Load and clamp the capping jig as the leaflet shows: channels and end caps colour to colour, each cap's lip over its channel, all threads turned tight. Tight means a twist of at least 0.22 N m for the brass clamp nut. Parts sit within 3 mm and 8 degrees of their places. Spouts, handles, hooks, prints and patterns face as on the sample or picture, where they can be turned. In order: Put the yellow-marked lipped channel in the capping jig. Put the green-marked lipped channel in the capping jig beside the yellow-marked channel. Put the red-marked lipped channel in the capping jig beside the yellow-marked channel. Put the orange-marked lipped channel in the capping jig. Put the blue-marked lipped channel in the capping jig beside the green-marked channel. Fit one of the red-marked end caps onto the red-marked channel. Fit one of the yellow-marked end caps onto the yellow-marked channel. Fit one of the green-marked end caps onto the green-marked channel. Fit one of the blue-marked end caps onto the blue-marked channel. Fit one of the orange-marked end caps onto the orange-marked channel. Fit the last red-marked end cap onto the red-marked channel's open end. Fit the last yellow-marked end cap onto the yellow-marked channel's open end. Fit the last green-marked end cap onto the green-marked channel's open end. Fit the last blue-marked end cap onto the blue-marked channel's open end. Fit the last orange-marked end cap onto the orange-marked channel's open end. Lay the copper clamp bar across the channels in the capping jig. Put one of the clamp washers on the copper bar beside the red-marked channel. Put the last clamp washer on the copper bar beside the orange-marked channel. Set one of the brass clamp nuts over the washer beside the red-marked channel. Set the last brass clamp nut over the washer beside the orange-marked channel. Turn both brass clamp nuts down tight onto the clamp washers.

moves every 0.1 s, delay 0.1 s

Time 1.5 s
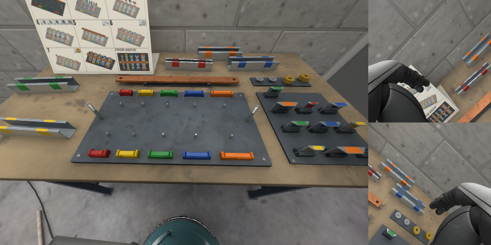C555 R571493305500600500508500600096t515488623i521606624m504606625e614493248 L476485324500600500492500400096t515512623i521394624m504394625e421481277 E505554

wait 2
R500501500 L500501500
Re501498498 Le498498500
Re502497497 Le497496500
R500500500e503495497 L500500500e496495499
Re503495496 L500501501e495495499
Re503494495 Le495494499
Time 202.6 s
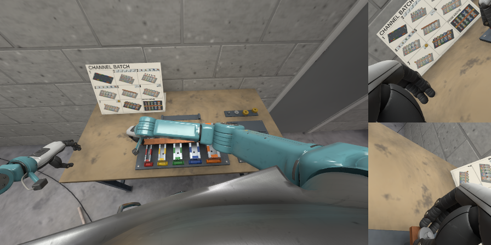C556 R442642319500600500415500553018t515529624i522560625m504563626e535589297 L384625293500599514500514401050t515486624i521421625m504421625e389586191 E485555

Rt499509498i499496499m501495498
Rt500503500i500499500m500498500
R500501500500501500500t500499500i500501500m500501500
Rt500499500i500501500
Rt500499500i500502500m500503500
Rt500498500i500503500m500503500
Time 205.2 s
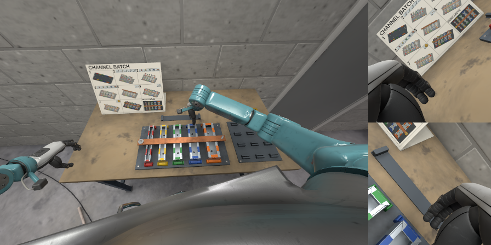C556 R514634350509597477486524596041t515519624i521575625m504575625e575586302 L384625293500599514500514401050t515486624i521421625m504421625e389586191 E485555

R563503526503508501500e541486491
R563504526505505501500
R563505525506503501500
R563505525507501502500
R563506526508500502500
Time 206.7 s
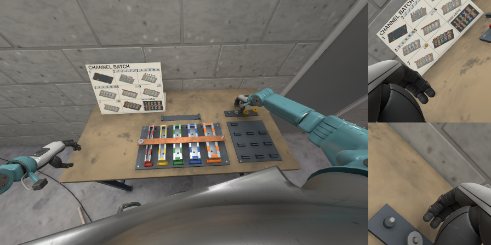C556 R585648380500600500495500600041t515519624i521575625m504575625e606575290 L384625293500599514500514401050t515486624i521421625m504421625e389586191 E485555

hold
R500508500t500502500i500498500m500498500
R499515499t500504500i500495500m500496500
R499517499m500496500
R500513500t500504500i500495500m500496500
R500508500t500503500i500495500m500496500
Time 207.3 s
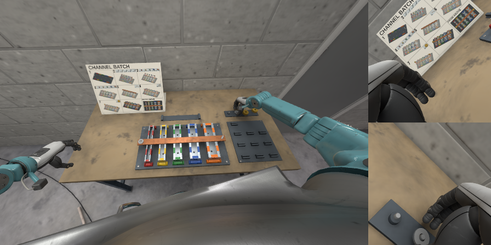C556 R585653380500600500495500600035t515522624i521571625m504571625e604577291 L384625293500599514500514401050t515486624i521421625m504421625e389586191 E485555

Rt500503500i500495500m500496500
Rt500503500i500495500m500496500
Rt500503500i500495500m500496500
Rt500504500i500495500m500496500
Ri500495500m500496500
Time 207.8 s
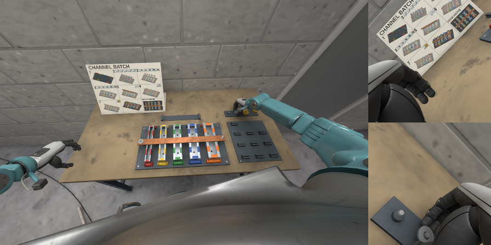C556 R585655380500600500495500600024t516526624i521564625m504566625e602578291 L384625293500599514500514401050t515486624i521421625m504421625e389586191 E485555

Rt499499500i500495500m500496500
Rt500502500i500498500m500500499
R500500500t500506498i500497498m500499499
Rt501511498i500495498m500499499
Rt501511497m500498499
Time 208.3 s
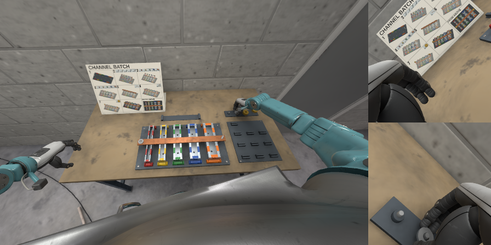C556 R585655380500600500495500600021t515526624i521561626m504564625e602578291 L384625293500599514500514401050t515486624i521421625m504421625e389586191 E485555

Ri499494498m500497499
Ri499493498m500496499
R499493499501499500500m500495499
R499481497
R495476486504496503500
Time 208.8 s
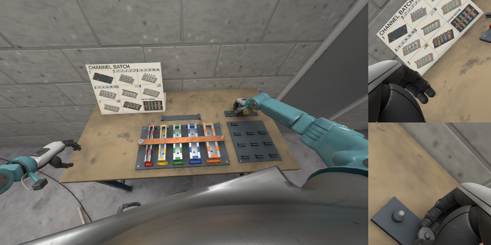C556 R584654379500600500494500600019t516529624i521560625m504564625e603578291 L384625293500599514500514401050t515486624i521421625m504421625e389586191 E485555

R487480468508491507500
R480486452509487509500
R476489444509485510500
R472490443506486508500
R469489444502488503500
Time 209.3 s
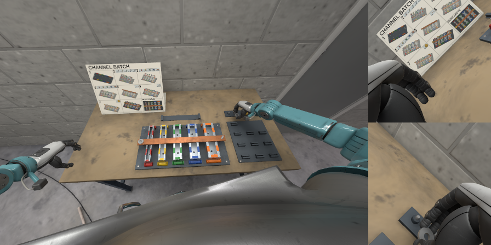C556 R577644363488599512479486597018t516528624i521560625m504563625e619570276 L384625293500599514500514401050t515486624i521421625m504421625e389586191 E485555

R467487446498491498500
R467485448494494494500
R468485452493496492500
R471486458493496491500
R477490467495497493500
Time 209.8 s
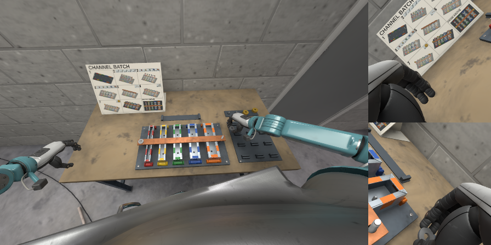C556 R561638335491599506464491593018t516528624i521560625m504563625e625564266 L384625293500599514500514401050t515486624i521421625m504421625e389586191 E485555

R484495477496498495500
R491499487497499497500
R496500494
hold
hold
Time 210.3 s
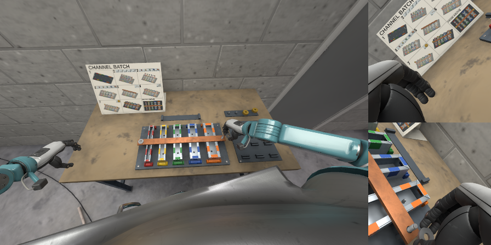C556 R554635324500600500461500592018t516528624i521560625m504563625e624566266 L384625293500599514500514401050t515486624i521421625m504421625e389586191 E485555

hold
R494502503
R488505506500499500500
R487507507
R490507505
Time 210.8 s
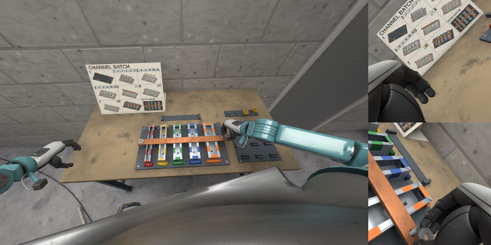C556 R551636325500600500461500592018t516528624i521560625m504563625e622570266 L384625293500599514500514401050t515486624i521421625m504421625e389586191 E485555

R494506503
R498506501
R500505500
R500505500
R500505500
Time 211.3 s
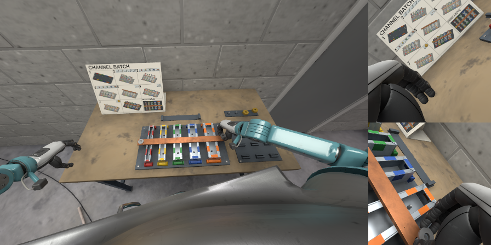C556 R548639326500600500460500592018t516528624i521560625m504563625e619575266 L384625293500599514500514401050t515486624i521421625m504421625e389586191 E485555

R500504500
hold
R500501500
hold
hold
hold
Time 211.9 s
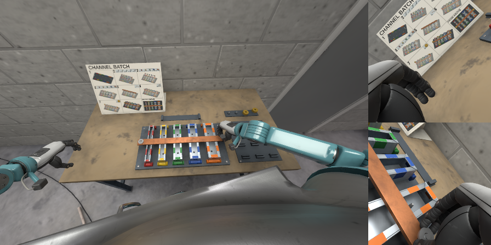C556 R548641326500600500460500592018t516528624i521560625m504563625e619576266 L384625293500599514500514401050t515486624i521421625m504421625e389586191 E485555

R500502500
R500503500t500509498m501496498
R500503500
R500502500
hold
hold
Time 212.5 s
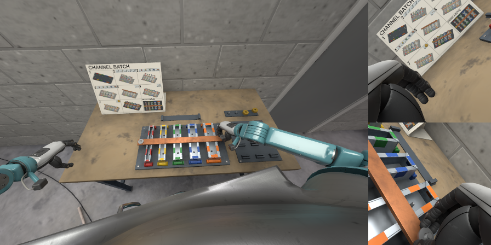C556 R548642326500600500460500592019t515528624i521560625m504563625e619576265 L384625293500599514500514401050t515486624i521421625m504421625e389586191 E485555

R500501500t500505499i500497499m500498499
R500501500500501500500t501500500i500499500m500499500
Rt500499500i500501500m500501500
Rt500499500i500502500m500502500
Rt500499500i500503500m500503500
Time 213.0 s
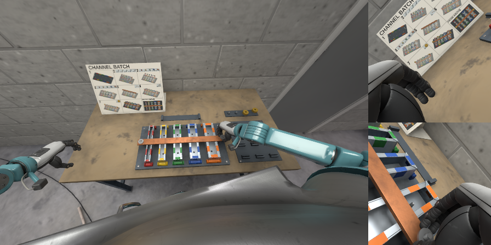C556 R548642326499600500461500592021t515526624i521560625m504563625e618577265 L384625293500599514500514401050t515486624i521421625m504421625e389586191 E485555

R500501500t500498500i500504500m500503500
Rt500492499i500515500m500508500
Rt500493500i500517500
Rt500497500i500517500
Ri500506500
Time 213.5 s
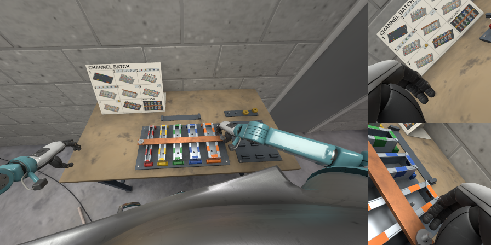C556 R548642326500600500461500592039t515519624i521574625m504572625e618577265 L384625293500599514500514401050t515486624i521421625m504421625e389586191 E485555

R501493502500501499500t500497500i500503500m500506500
R504481506499503498500i500500501
R513479519497507496500
R525489537495513493500
R536499550494516491500i500499500
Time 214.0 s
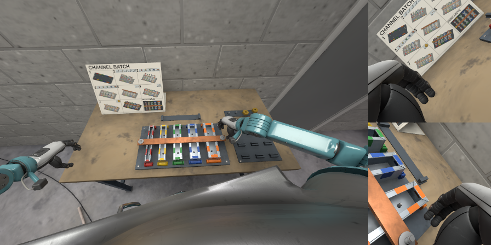C556 R552636332504600497468504595047t515516624i521579626m504578625e619575268 L384625293500599514500514401050t515486624i521421625m504421625e389586191 E485555

R541505554494516492500
R544507552496514495500
R547509550500510499500
R550509548503507502500
R552510546506504504500
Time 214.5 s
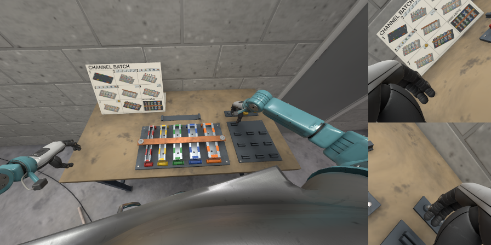C556 R575639358510599489492512599047t515516624i521578625m504578625e613577279 L384625293500599514500514401050t515486624i521421625m504421625e389586191 E485555

R550511542508502506500
R548511538508501506500
R538512530507500504500
R523515519505500502500
R511514509
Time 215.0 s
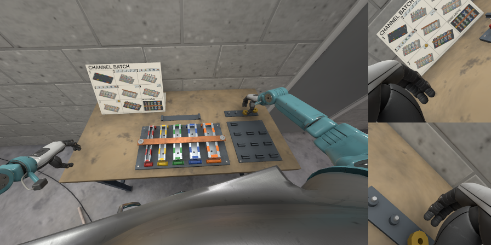C556 R597645377500600499494501600047t515516624i521578625m504578625e609577285 L384625293500599514500514401050t515486624i521421625m504421625e389586191 E485555

R504508502501500500500
hold
R500501500
hold
hold
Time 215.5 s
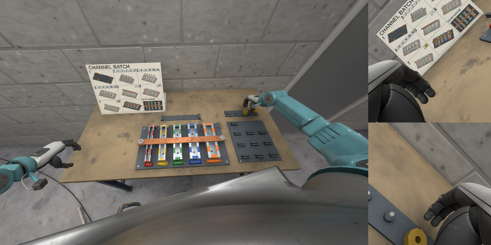C556 R599648379500600500495500600047t515516624i521578625m504578625e606578286 L384625293500599514500514401050t515486624i521421625m504421625e389586191 E485555

R499507499500499500500t500502500i500497500m500498500
R499514499t500505500i500495500m500496500
R499516499i500495500
R500513500i500495500m500496501
R500508500t500503500i500495500m500496500
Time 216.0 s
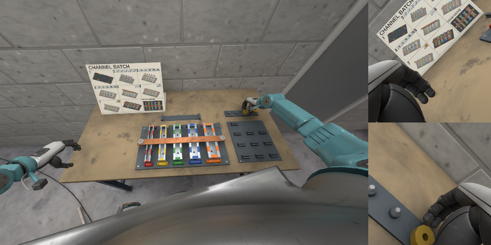C556 R599653379500600500494500600039t515520624i521573625m504574625e604580287 L384625293500599514500514401050t515486624i521421625m504421625e389586191 E485555

Rt500503500i500495500m500496500
Rt500503500i500495500m500495500
Rt500503500i500495500m500495500
Rt500499500i500495500m500495500
Rm499500500
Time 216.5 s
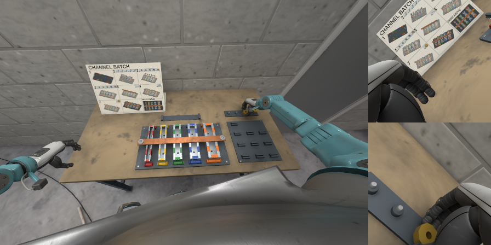C556 R599654379500600500494500600030t515523624i521566626m504568625e603581287 L384625293500599514500514401050t515486624i521421625m504421625e389586191 E485555

Rt500507499i500496499m500499499
Rt501516497i500493498m500497499
Rt501519496i500491497m500495498
Rt501513497i500493498m500496499
Rt501513497i499491497m500494498
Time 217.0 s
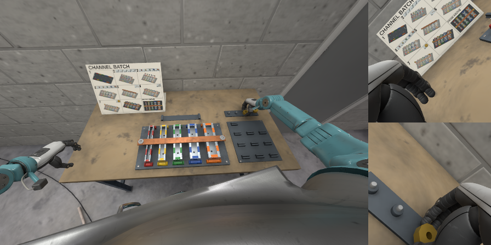C556 R599654379500600500494500600026t515525624i521564625m504568625e603581287 L384625293500599514500514401050t515486624i521421625m504421625e389586191 E485555

hold
hold
R499487500
R496473498500499500500
R481469493500494500500t502515497e519486491
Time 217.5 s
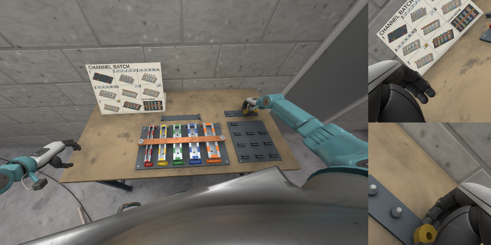C556 R598651379500600500494500600026t515524624i521564625m504567625e604580287 L384625293500599514500514401050t515486624i521421625m504421625e389586191 E485555

R463475488501489500500t502516496i500490497e515489491
R448484483501486500500t502518495i500489496m501494498
R440489480501484500500t502520495i500488496m501493498
R436492478500482500500
R435493479500482500500m500493498
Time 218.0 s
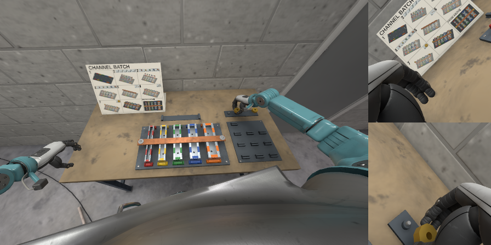C556 R575641371501600502472498596026t515525624i521564625m504567625e610577282 L384625293500599514500514401050t515486624i521421625m504421625e389586191 E485555

R435493479500482501500
R436493479501482501500
R437493479501481500500
R437493479500481500500
R437493479500480500500
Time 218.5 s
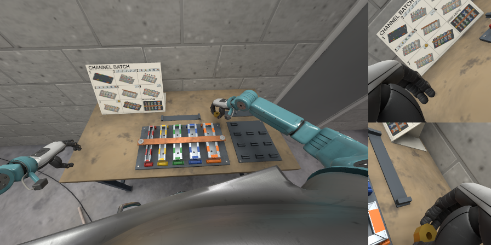C556 R542638360500600503442498581026t515525624i522564625m504567625e605582284 L384625293500599514500514401050t515486624i521421625m504421625e389586191 E485555

R436493478500480501500
R436493478500479501500
R437494478500478500500
R437494479500477500500
R437495478499477500500
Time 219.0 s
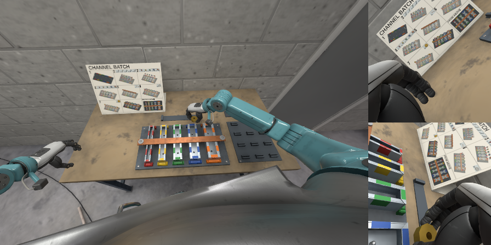C556 R509635348499600503416498554026t515525624i522564625m504567625e590587292 L384625293500599514500514401050t515486624i521421625m504421625e389586191 E485555

R436495478499477500500
R436495478499476500500
R437495478499475500500
R437495477499475500500
R437495477500475500500
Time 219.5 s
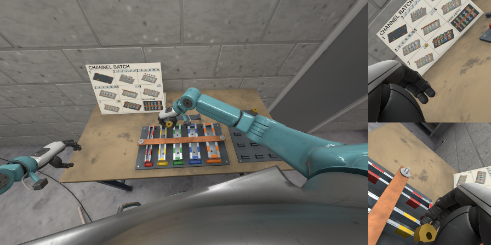C556 R475632336499600501401499513026t515525624i522564625m504567625e566588302 L384625293500599514500514401050t515486624i521421625m504421625e389586191 E485555

R437495477500475500500
R442496479500476499500t503519495
R449498482500480499500e443478501
R467505488500487500500e461481500
R484511495500493500500e480488500
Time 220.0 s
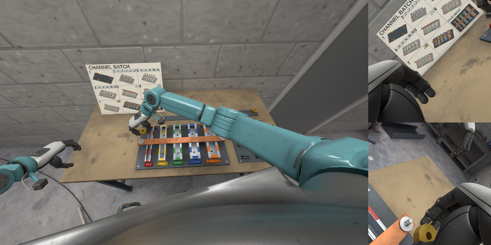C556 R446631325500600500404500472026t516525624i522564625m504567625e535580305 L384625293500599514500514401050t515486624i521421625m504421625e389586191 E485555

R495510499e492494501
Re498497501
hold
R500500500
hold
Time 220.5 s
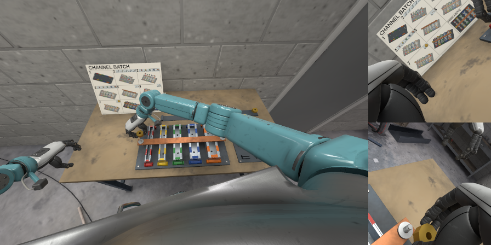C556 R443634325500600500405500469026t516525624i522564625m504567625e529576305 L384625293500599514500514401050t515486624i521421625m504421625e389586191 E485555

hold
hold
R500499493e505499503
R499499487e508498505
R499501486e507499504
R499503488e505500502
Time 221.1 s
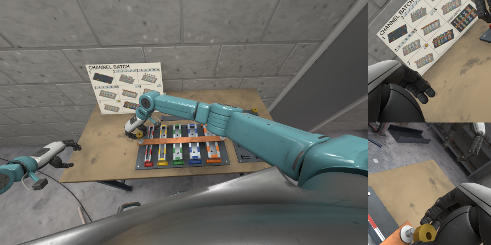C556 R443634322500600500405500469026t516525624i522564625m504567625e530576306 L384625293500599514500514401050t515486624i521421625m504421625e389586191 E485555

R500504493e502499502
R500504497e500497502
R500504500e499497501
R499505500e499498501
R499506500e498498501
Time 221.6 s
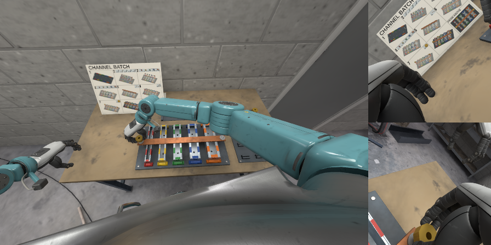C556 R443636319500600500405500469026t516525624i522564625m504567625e531575307 L384625293500599514500514401050t515486624i521421625m504421625e389586191 E485555

R500507500e499499500
R501504500e500499500
hold
hold
hold
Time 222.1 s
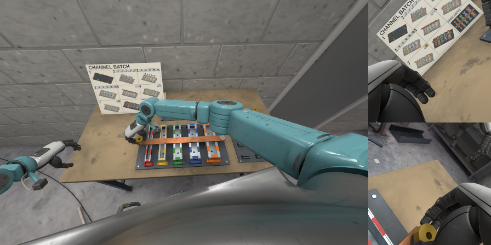C556 R443638319500600500405500469025t516525624i522564625m504567625e531574307 L384625293500599514500514401050t515486624i521421625m504421625e389586191 E485555

R500500500500509500500
R500500500500520500500
R500501500500530500500e516507502
R499501500500537500500
R499501500500541500500
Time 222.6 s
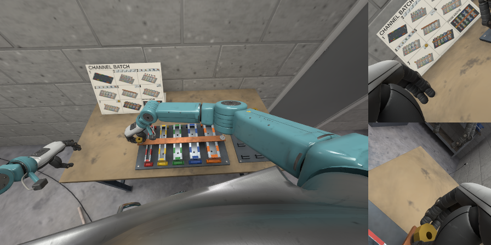C556 R442638319500600500400500500025t516525624i522564625m504567625e535576308 L384625293500599514500514401050t515486624i521421625m504421625e389586191 E485555

R499501501500546500500m501492497
R499500502500550500500
R499500502500545501500e486514483
R500500502501536501500e484502491
R500500501501521500500
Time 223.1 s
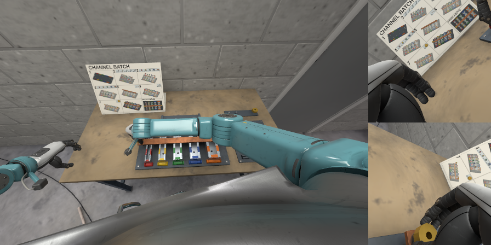C556 R441638319500600500429500570025t516525624i522564625m505567625e533583301 L384625293500599514500514401050t515486624i521421625m504421625e389586191 E485555

hold
hold
Rt502515496i499491498m500493498e499496503
R500500500500501500500t501506499i499496499m500497499
Rt500499500i500501500m500501500e499494505
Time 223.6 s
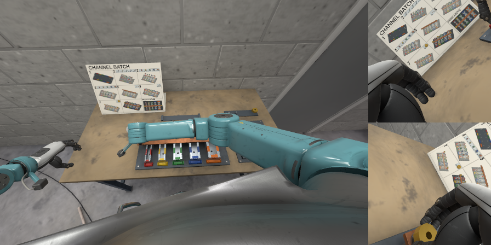C556 R441639320500600500438500578026t516525624i522564625m505567625e530583301 L384625293500599514500514401050t515486624i521421625m504421625e389586191 E485555

Rt500499500
Rt500498500i500502500m500502500
Rt500498500i500502500m500502500
Rt500495500i500506500m500505500
Rt500493500i500510500m500507500
Rt500495500
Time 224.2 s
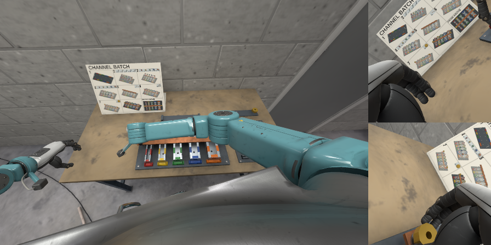C556 R441638320500600500439500579035t516520624i522569625m505572625e530581302 L384625293500599514500514401050t515486624i521421625m504421625e389586191 E485555

Rt499498500
hold
R503494501500502500500t499499500i499502500m500502500
R509483503499506499500t500499500e505493508
R523481510498514498500e511493510
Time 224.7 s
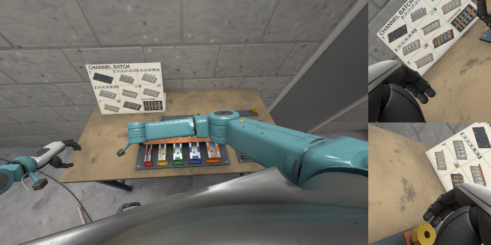C556 R442637320500600500440500580046t515517624i521577626m505577625e530581302 L384625293500599514500514401050t515486624i521421625m504421625e389586191 E485555

R542489517497526496500e518499508
R557498522495534494500e523505505
R563501524494537494500e525506504
R564502526493538495500e527506503
R564503526493538496500e528505503
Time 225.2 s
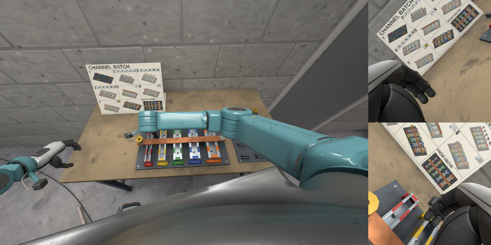C556 R467633329505599491488510599047t515516624i521578626m505578625e540581306 L384625293500599514500514401050t515486624i521421625m504421625e389586191 E485555

R565504525493536497500e531504502
R565504525494532498500e534503502
R565504524495527498500e538501501
R565504524497523499500e540499500
R565504524498518499500
